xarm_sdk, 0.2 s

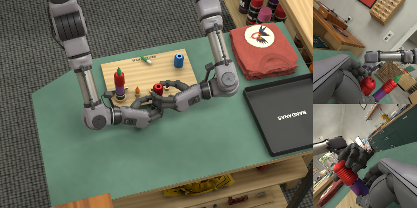R 245 51 859, -59 77 -23, 79 61 0, 22, tips 16 28 124, 22 66 125, 5 65 125, -12 43 55, -28 40 51. L 247 60 925, -66 -71 -25, -73 68 0, 39, tips 15 -20 124, 23 -74 125, 5 -74 125, -11 -40 65, -27 -38 59. Base. Camera 1181 -223 2321, -53 16 -83, 25 97 3
right.set_servo_cartesian([244.7, 50.6, 859.0, 179.1, -76.8, 128.3])
right.set_gripper_position(199)
right.move_thumb(16.2, 28.0, 123.7)
right.move_index(22.2, 66.2, 124.9)
right.move_middle(5.0, 64.8, 124.7)
right.move_ring(-11.8, 42.9, 55.3)
right.move_little(-27.8, 40.3, 50.7)
left.set_servo_cartesian([246.9, 59.7, 925.1, -179.3, -75.8, -133.4])
left.set_gripper_position(342)
left.move_thumb(15.0, -20.4, 124.0)
left.move_index(22.9, -73.7, 124.9)
left.move_middle(5.0, -74.2, 125.2)
left.move_ring(-11.4, -40.4, 65.2)
left.move_little(-27.1, -37.9, 58.7)
base.move(0.0, 0.0, 0.0)

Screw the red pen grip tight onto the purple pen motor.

right.set_servo_cartesian([241.9, 51.4, 857.6, 180.1, -76.8, 127.3])
right.set_gripper_position(67)
right.move_thumb(22.4, 74.0, 98.7)
right.move_index(20.2, 42.1, 115.8)
right.move_middle(5.0, 43.1, 114.5)
right.move_ring(-11.6, 42.1, 55.8)
right.move_little(-27.6, 40.4, 50.8)
left.set_servo_cartesian([241.4, 64.7, 925.2, -179.1, -76.3, -104.6])
left.set_gripper_position(350)
left.move_thumb(15.5, -19.9, 124.8)
left.move_index(22.8, -73.8, 124.9)
left.move_middle(5.0, -74.5, 125.4)
left.move_little(-27.2, -37.9, 59.0)
base.move(0.1, 0.1, 0.0)
